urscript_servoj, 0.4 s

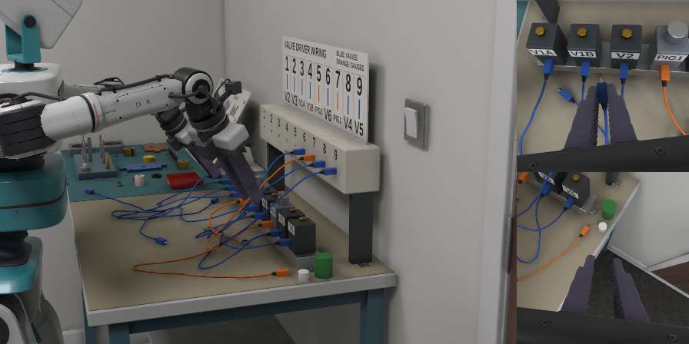R joints 132 77 -122 103 103 -68 -5, 511 -372 220, 44 25 -86, 49 -87 0, 23. L joints 76 51 -79 123 46 -92 86, 516 240 113, 56 17 -81, 30 -95 0, 13. Torso joints 376. Base. Camera 264 -1794 626, 18 95 -24, 98 -19 -2
servoj([2.3113, 1.3486, -2.1230, 1.8046, 1.8046, -1.1799, -0.0917]) # right
rq_move(209) # right
servoj([1.3248, 0.8981, -1.3875, 2.1514, 0.8071, -1.6068, 1.5019]) # left
rq_move(229) # left
set_torso([0.376])
set_base([0.000, 0.000, 0.0000])

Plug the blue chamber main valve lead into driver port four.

servoj([1.4587, 0.7838, -1.2862, 2.0259, 0.9524, -1.6774, 1.3506]) # left
rq_move(255) # left
set_base([0.000, 0.000, -0.0002])
